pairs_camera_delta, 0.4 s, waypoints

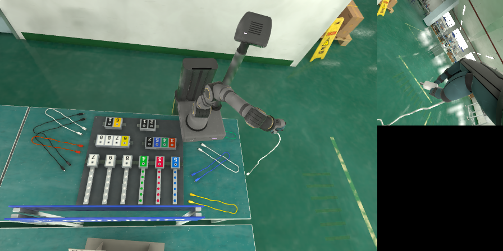R 385 27 946, 21 52 83, 95 -30 -5, 2, tips 14 29 104, 15 49 106, 5 38 53. Base. Camera 1366, 15 -46 -88

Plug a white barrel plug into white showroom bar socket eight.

position x=-9 y=-33 z=-52 rotation rx=+7.9 ry=+22.2 rz=-4.9 grip=-2 thumb thumb_x=+2 thumb_y=+16 thumb_z=-6 index index_x=+1 index_y=-16 index_z=-7 middle middle_x=+0 middle_y=+0 middle_z=+0
